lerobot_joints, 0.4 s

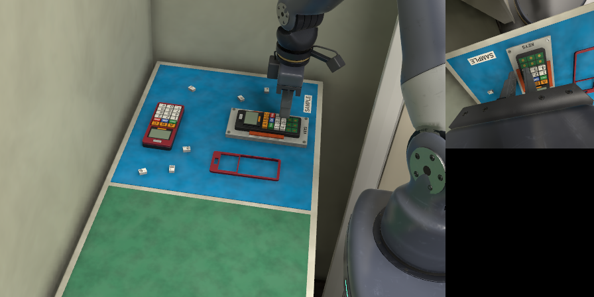R joints 54 41 99 0 40 -54, 298 -333 37, 0 -1 -100, 0 100 -1, 19. Torso joints 537. Base. Camera 318 643 772, 8 -74 -66, -99 -15 5
{"j1.pos": 54.3, "j2.pos": 40.6, "j3.pos": 99.2, "j4.pos": 0.0, "j5.pos": 39.8, "j6.pos": -54.3, "grip.pos": 17, "t1.pos": 537.3, "forward.pos": 0.0, "left.pos": 0.0, "turn_left.pos": 0.0}

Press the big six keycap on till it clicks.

{"j1.pos": 54.1, "j2.pos": 40.0, "j3.pos": 99.1, "j4.pos": -0.4, "j5.pos": 40.4, "j6.pos": -53.3, "grip.pos": 17, "t1.pos": 536.1, "forward.pos": 0.0, "left.pos": 0.0, "turn_left.pos": 0.0}
